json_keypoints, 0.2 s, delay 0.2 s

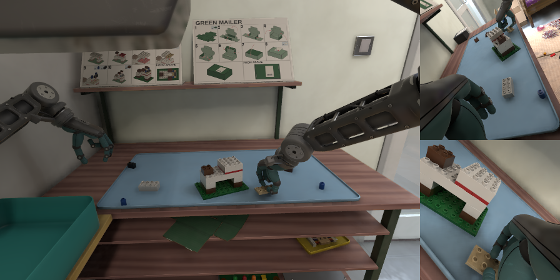R 305 -373 22, 1 0 -100, 97 23 1, 7, tips 17 31 106, 18 63 107, 6 44 68, -10 41 60. L 379 165 127, 0 0 -100, -30 95 0, 43, tips 15 -18 124, 24 -76 125, 7 -76 125, -10 -40 66. Base. Camera -257 -168 399, 94 -5 -34, -7 -100 -3
{"right": {"points": [304.2, -372.9, 141.9, 291.9, -376.6, 21.8, 318.5, -370.3, 22.0], "thumb": [17.5, 30.8, 106.3], "index": [17.8, 62.7, 107.5], "middle": [6.4, 43.6, 67.7], "ring": [-9.9, 41.1, 60.4]}, "left": {"points": [379.7, 164.6, 246.9, 369.9, 194.8, 126.9, 389.0, 134.7, 126.8], "thumb": [15.1, -17.9, 124.2], "index": [23.6, -75.8, 125.5], "middle": [6.5, -76.2, 125.2], "ring": [-9.9, -40.5, 65.7]}, "base": [0.0, 0.0, 0.000]}

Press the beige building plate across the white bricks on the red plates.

{"right": {"points": [310.1, -364.1, 215.0, 298.9, -365.7, 94.9, 323.3, -363.6, 95.1], "thumb": [17.9, 32.5, 105.0], "index": [18.2, 60.6, 106.4], "middle": [6.3, 43.6, 68.4], "ring": [-9.9, 41.2, 60.4]}, "left": {"points": [379.5, 164.2, 246.8, 369.7, 194.3, 126.8, 388.8, 134.4, 126.7], "thumb": [15.0, -18.1, 124.2], "index": [22.8, -75.9, 125.4], "ring": [-9.9, -40.4, 65.8]}, "base": [-0.1, 0.0, 0.000]}
